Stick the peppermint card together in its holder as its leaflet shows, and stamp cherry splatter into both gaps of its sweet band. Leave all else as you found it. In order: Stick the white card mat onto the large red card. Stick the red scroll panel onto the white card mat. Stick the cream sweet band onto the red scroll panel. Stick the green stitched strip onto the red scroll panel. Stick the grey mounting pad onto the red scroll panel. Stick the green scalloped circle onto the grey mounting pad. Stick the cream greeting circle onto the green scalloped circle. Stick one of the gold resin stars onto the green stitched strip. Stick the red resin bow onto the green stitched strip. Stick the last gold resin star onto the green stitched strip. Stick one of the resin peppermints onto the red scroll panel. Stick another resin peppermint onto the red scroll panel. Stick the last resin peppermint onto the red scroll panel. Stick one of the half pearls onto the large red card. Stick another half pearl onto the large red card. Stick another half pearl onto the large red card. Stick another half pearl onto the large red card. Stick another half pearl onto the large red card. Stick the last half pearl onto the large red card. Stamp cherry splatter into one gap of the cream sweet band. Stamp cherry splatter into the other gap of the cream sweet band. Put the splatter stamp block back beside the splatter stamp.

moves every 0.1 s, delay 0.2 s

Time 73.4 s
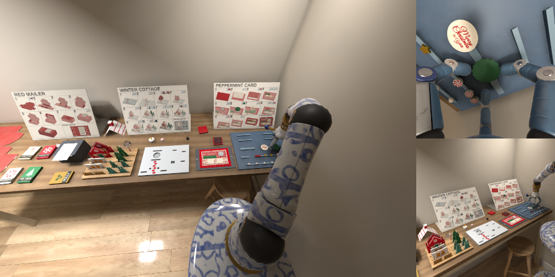C549 R602672383499600499582501557051t500467635i529517635m471517635e570567322 E495549

R500504500
R500508500500501501500
R500509500
R500508500500500500500t500503498i498499498m502499498
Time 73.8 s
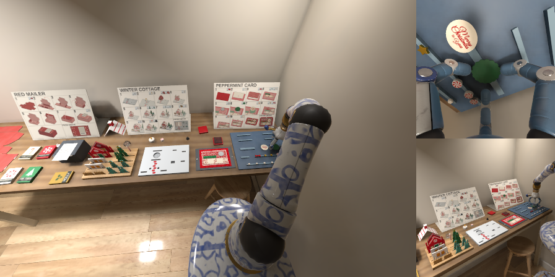C549 R602673383500600500583501557051t500467635i529517635m471517635e570567322 E495549

R500506500t500506498i496498498m504498498
R500503500t500505498i496498498m504498498
Rt500499500i497498499m503498499
Rt500497501m499500500
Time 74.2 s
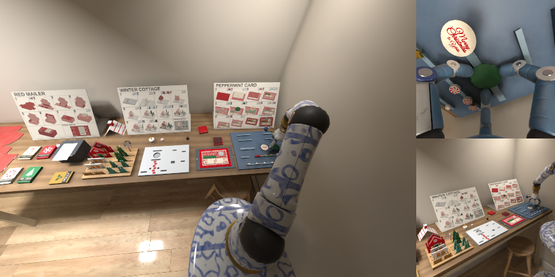C549 R602676383499600499583501556046t500470633i527516633m473516634e570569323 E495549

Rt500499500i497498498m501499499
hold
Rt500502498i496498498m503499498
Ri496498499
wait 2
R499495499
R497490499
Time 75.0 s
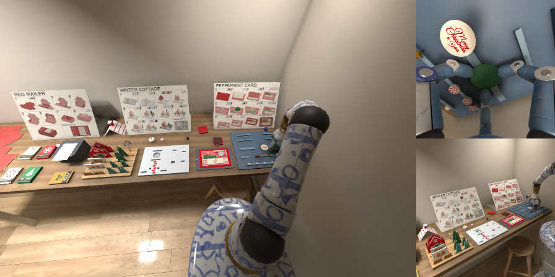C549 R602676383499600500583501556044t500469632i525514633m474515632e570570323 E495549

R487485498
R474485496m502499499
R460488494e482479492
R450494492
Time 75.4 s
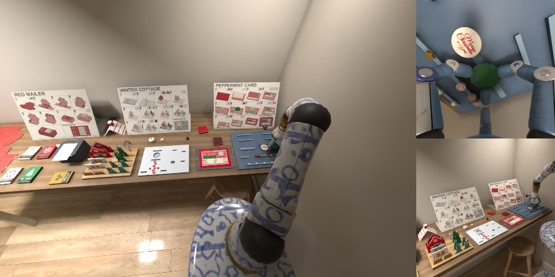C549 R597672383499600500583501556044t500469632i525514633m474515632e568566322 E495549

R444497492
R444499492
R444500492
R444500492
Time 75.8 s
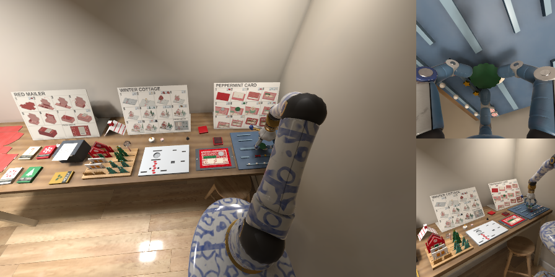C549 R576669379500600500583500556044t500469632i525514633m473515632e558557318 E495549

R444500491
R445499492
R444500492
R444501492
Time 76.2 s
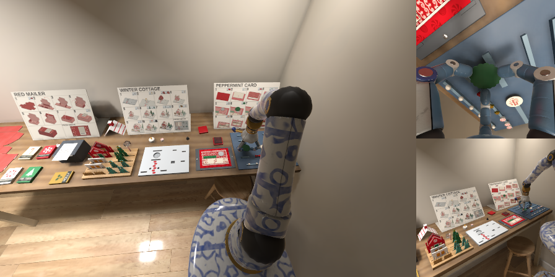C549 R551669375500600500583500556044t500469632i525514633m473515632e546552317 E495549

R447504492
R451507492
R463509494500499501500
R476510496
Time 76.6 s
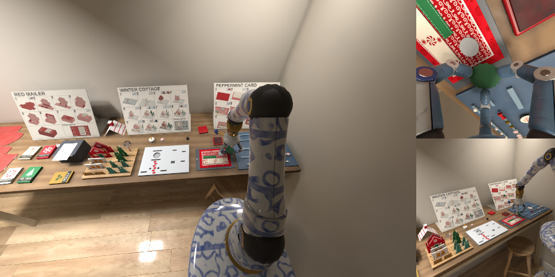C549 R528671372500600500583500556044t500469632i525514633m473515632e534550315 E495549

R488507498500500501500
hold
hold
hold
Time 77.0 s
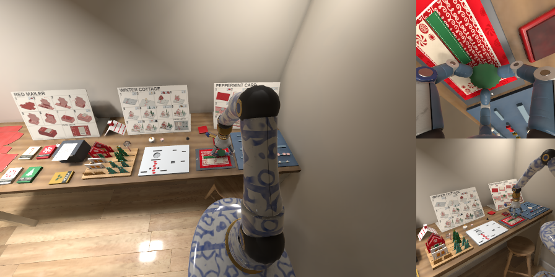C549 R518674370499600500582501557044t500469632i525514633m473515632e528551317 E495549

R500502500
R500505500
R500505500
R500504501
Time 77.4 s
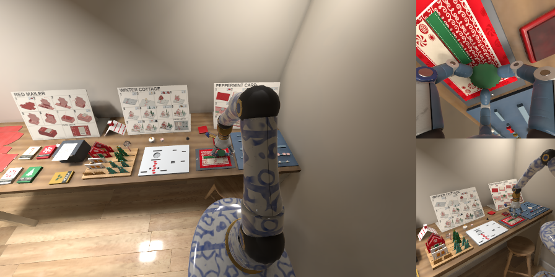C549 R518675370499600500582501557044t500469632i525514633m473515632e528551317 E495549

R500503500
R500502500t500501500i497498498m501499499
Rt500501500i499499500m501500500
Rt500500501i501500500m500501500
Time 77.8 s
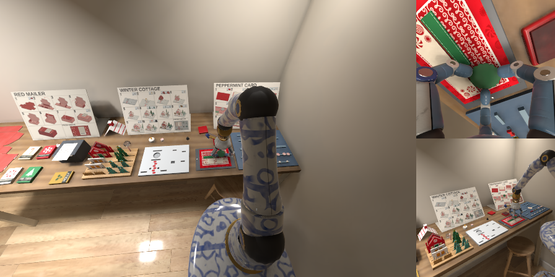C549 R518677370499600500582501557044t500469632i525514633m473515632e528552318 E495549

Rt500499500i502501500m499501500
Rt500498503m498501502
Rt500499501i504503502m498501502
Rt500499501i503502502
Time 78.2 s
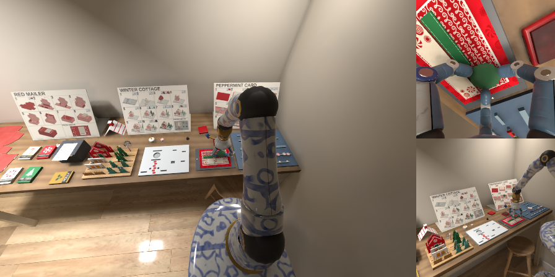C549 R518677370499600500582501557046t500468633i526514633m473515632e528552318 E495549

hold
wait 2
R500498500
R500496500500500499500t500503498i498499498m502499498
R500496500t500509498i493496498m507496498
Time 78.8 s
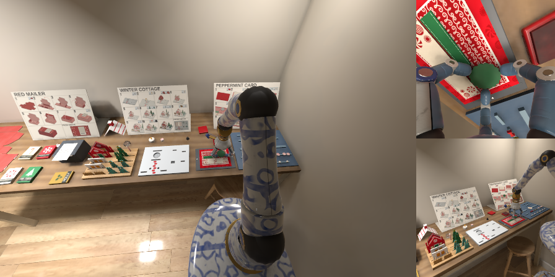C549 R518677370499600500582501557050t500467635i529516635m471516634e528552318 E495549

R500498500500500500500t500511499i490494499m510495499
Ri490495500m511494500
Rt500507500i489494500m510494500
Ri495497499m505497499
